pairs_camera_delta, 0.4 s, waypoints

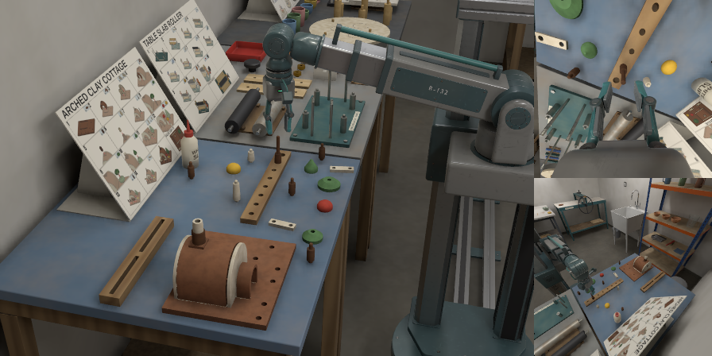R 29 -132 1831, 0 86 51, -97 13 -21, 36. Base. Camera 942, 0 -86 -51

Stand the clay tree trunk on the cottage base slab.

position x=-1 y=+65 z=+40
